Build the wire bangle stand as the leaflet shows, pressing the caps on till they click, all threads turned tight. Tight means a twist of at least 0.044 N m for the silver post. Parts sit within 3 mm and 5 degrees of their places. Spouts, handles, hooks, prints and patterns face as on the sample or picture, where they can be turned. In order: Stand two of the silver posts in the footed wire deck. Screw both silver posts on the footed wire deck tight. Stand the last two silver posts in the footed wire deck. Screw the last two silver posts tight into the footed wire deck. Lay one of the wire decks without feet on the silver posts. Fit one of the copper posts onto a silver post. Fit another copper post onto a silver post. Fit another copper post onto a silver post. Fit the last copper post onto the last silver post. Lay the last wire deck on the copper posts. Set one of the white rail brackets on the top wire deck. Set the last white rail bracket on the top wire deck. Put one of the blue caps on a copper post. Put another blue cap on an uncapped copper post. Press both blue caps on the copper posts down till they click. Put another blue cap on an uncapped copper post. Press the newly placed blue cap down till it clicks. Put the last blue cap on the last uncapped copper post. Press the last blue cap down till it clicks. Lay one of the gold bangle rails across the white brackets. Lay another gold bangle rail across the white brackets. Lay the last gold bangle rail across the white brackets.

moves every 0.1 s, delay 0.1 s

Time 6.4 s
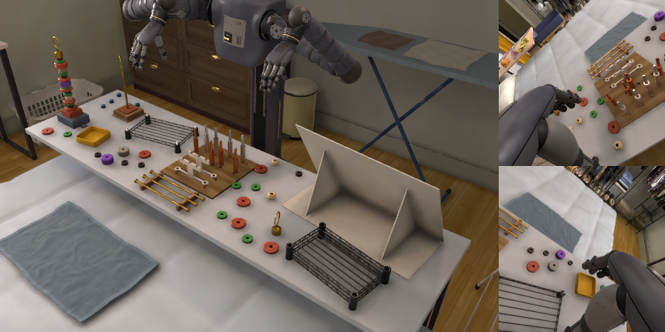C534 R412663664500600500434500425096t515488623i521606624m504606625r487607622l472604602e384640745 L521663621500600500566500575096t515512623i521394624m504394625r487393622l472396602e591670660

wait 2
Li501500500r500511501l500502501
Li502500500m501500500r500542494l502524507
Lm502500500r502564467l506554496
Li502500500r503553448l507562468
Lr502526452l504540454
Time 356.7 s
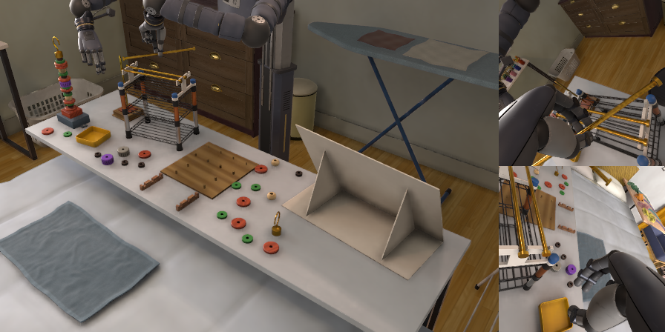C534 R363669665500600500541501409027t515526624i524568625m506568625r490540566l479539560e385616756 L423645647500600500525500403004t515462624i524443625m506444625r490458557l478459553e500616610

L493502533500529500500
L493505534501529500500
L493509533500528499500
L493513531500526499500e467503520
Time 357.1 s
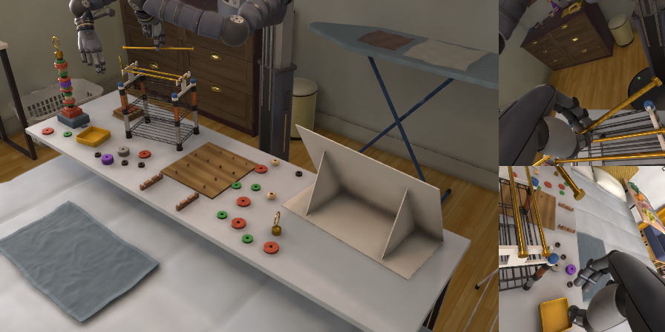C534 R363669665500600500541501409027t515526624i524568625m506568625r490540566l479539560e385616756 L420647659500600500487500401004t515462624i524443625m506444625r490458557l478459553e488618615

L495517525500520500500e476503516
L497519516500514500500
L499518507500507500500
L500515502
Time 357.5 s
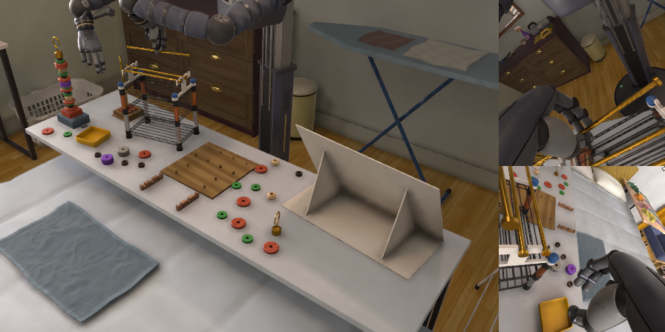C534 R363669665500600500541500409027t515526624i524568625m506568625r490540566l479539560e385616756 L418655668501600500461500408004t515462624i524443625m506444625r490458557l478459553e477620623

L501508500
L501503500
hold
hold
L500505500500501501500
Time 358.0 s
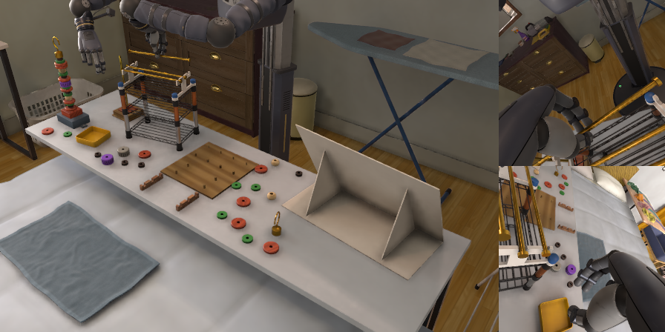C534 R363669665500600500541500409027t515526624i524568625m506568625r490540566l479539560e385616756 L418657668501600500461500408004t515462624i524443625m506444625r490458557l478459553e477622623

L501512499500502501500
L501519499500503500500
L501522499500503500500
L501520500500503500500
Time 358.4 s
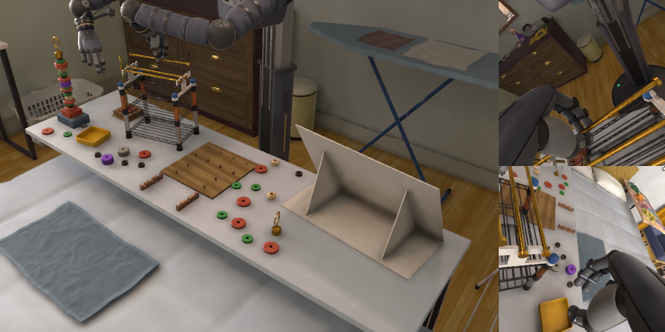C534 R363669665500600500541500409027t515526624i524568625m506568625r490540566l479539560e385616756 L418663668500600500458500409004t515462624i524443625m506444625r490458557l478459553e478625624

L501514500
L500510501
L500508500
L500505500
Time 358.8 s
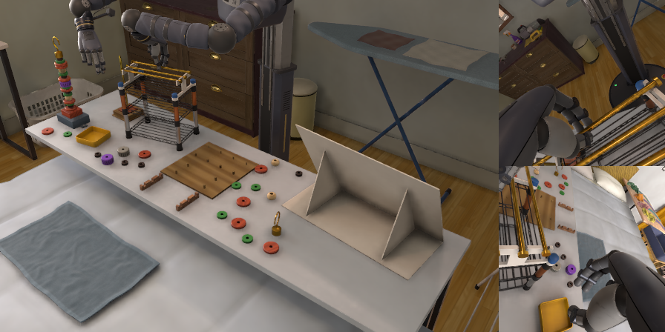C534 R363669665500600500541500409027t515526624i524568625m506568625r490540566l479539560e385616756 L419669668500600500456500410004t515462624i524443625m506444625r490458557l478459553e478628624

hold
hold
Lt500495498m500502499
Lt500498500i500501500m500501500
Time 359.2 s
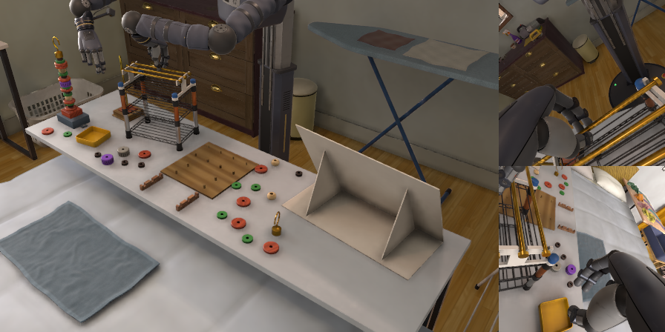C534 R363669665500600500541500409027t515526624i524568625m506568625r490540566l479539560e385616756 L419670668500600500456500410004t515462624i524443625m506444625r490458557l478459553e478628624

Lt500501500i500499500m500499500
Lt500502500i500498500m500498500
Lt500503500i500496500m500496500
Lt500504500i500496500m500496500
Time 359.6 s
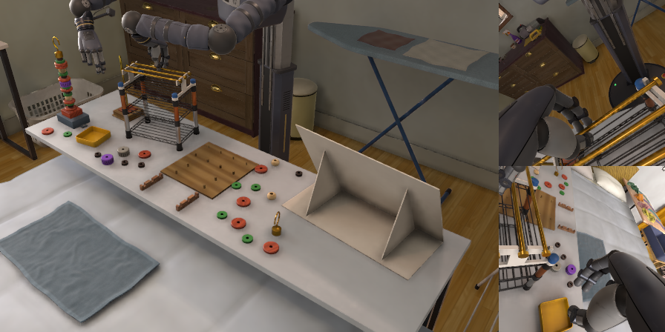C534 R363669665500600500541500409027t515526624i524568625m506568625r490540566l479539560e385616756 L419670668500600500456500410008t515464624i524441625m506442625r490458557l478459553e478628624

Lt500504500i500498500r500501502l500500501
Lt500503500m500498500r500500503l501502503
L500498500r500501504
L500494500i500499500l501502503
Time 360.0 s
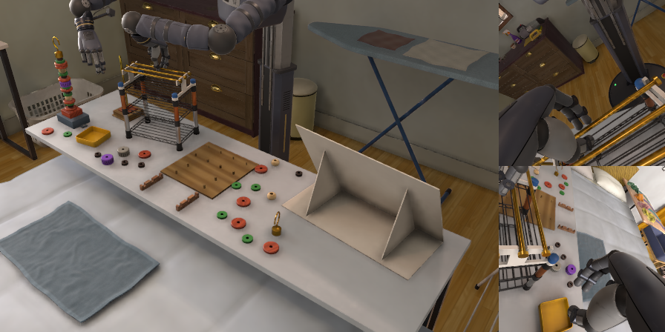C534 R363669665500600500541500409027t515526624i524568625m506568625r490540566l479539560e385616756 L419670668500600500456500410015t515468624i524439625m506438625r490458560l479461555e478628624

L500488500l500500502
L500477501i500499501r500500502l500500502e498487497
L501468501l500500502e498483496
L501463500r500500502e497482497
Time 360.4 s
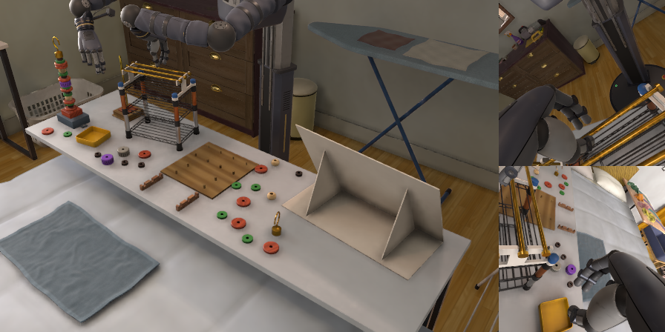C534 R363669665500600500541500409027t515526624i524568625m506568625r490540566l479539560e385616756 L419661668500600500456500410015t515468624i524437626m506438625r490459562l479461557e477623623

L501464500r500500502l500500502e497483498
L500473500
L500483500500500500500r500500502
Lr500501501
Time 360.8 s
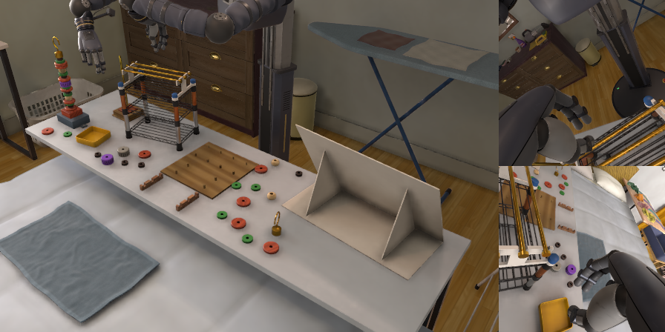C534 R363669665500600500541500409027t515526624i524568625m506568625r490540566l479539560e384616756 L419649668500600500456500410015t515468624i524438626m506438625r490459565l478461559e476618623

L500498500r500501501
Lr500501501
hold
Rt500495500i500505500m500505500 L501500500t500504500i500496500m500496500
R501497503t500486500i500513500m500514500 L503499498500499500500t500512500i500488500m500488500
R501493507500501500500t500479500i500521500m500521500 L506497494500497500500t500520500i500480500m500480500
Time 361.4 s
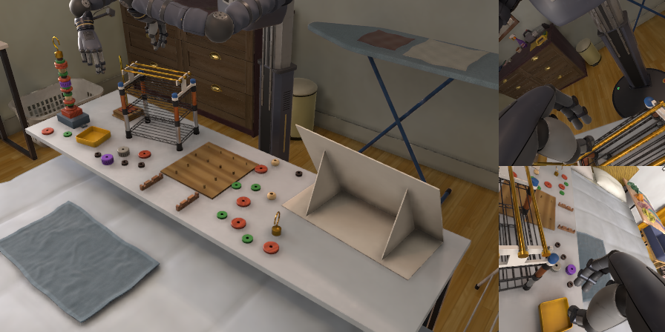C534 R363669665500600500541500409032t515524624i524571625m506570625r490540566l479539560e384616756 L419649668500600500456500410019t515470624i524436626m506436625r490460566l478461559e477617622

R502486514500502500500t500480500i500518500m500519500 L512494488500494500500t500520500i500481500m500481500
R502479521500503500500 L518492482500491500500
R503472528500504500500i500504500 L524489475500488500500
R504468532500505500500e493482542 L529487469500486500500
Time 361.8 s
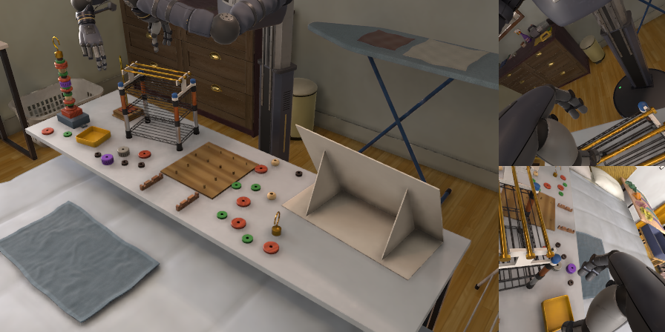C534 R363664670500600500538500408072t515503624i524590625m506591625r490540566l479539560e382613763 L423647663500600500464500407058t515490625i524416626m506417625r490460566l478461559e482617618

R504465534500505500500e495480542 L531486466500485500500
R504465535500505500500e497482539 L532486466500485500500
R504466536500505499500e500485537 L532486467500485500500
R504467534500505499500e502486536 L530486468500485500500
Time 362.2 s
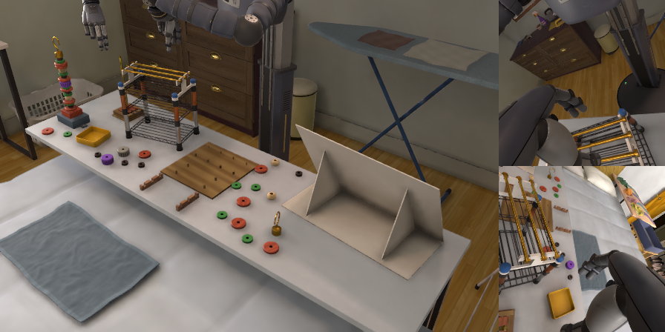C534 R365648686499600500530500405075t515501624i524592625m506592625r490540566l479539560e380604785 L438640648499600500487500401062t515492625i524415626m506415625r490460566l478461559e506615608

R503471530500504499500e503486529 L525488473500487499500
R503477524500503500500 L520491478500490499500e529492495
R501484517 L514494485500494500500
R500491510501501500500 L508496491500496500500
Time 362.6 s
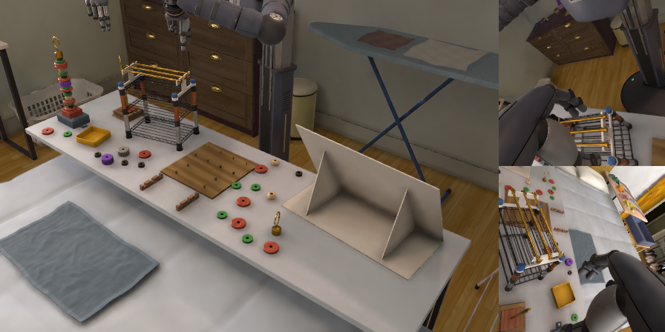C534 R367637698499600499525500403075t515501624i524592625m506592625r490540566l479539560e381600796 L448636637500600500505500400062t515492625i524415626m506415625r490460566l478461559e520612606

R500496504 L503499496
hold
R500500500
hold
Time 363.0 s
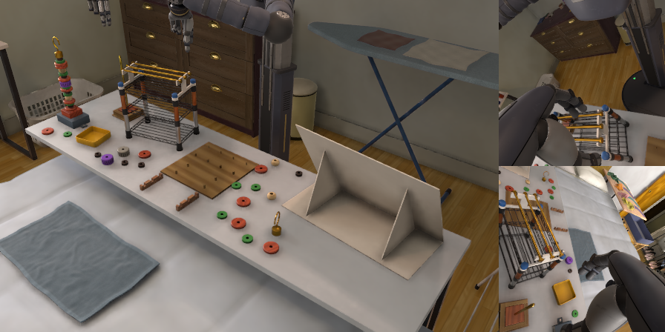C534 R367635700499600500524500403075t515501624i524592625m506592625r490540566l479539560e381599797 L449635635500600500507500400062t515492625i524415626m506415625r490460566l478461559e521612606

hold
hold
hold
hold
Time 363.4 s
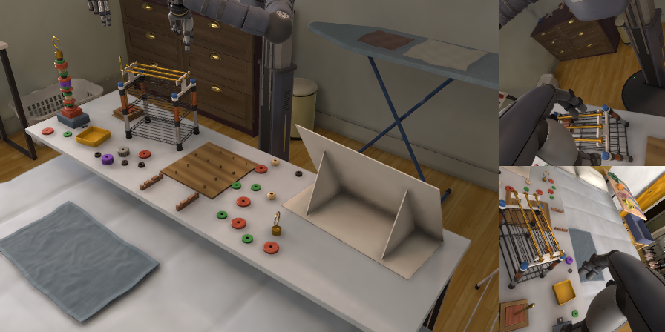C534 R367635700499600500524500403075t515501624i524592625m506592625r490540566l479539560e381599797 L449635635500600500507500400062t515492625i524415626m506415625r490460566l478461559e521612606

hold
hold
hold
hold
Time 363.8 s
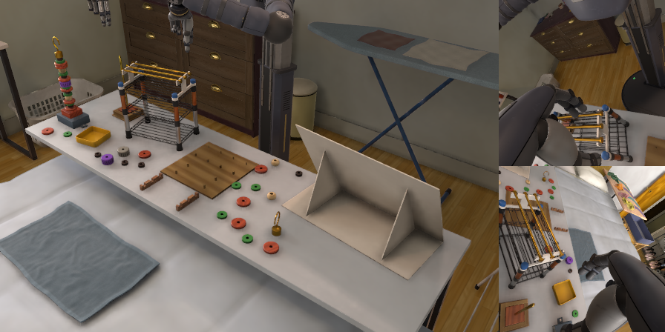C534 R367635700499600500524500403075t515501624i524592625m506592625r490540566l479539560e381599797 L449635635500600500507500400062t515492625i524415626m506415625r490460566l478461559e521612606

done
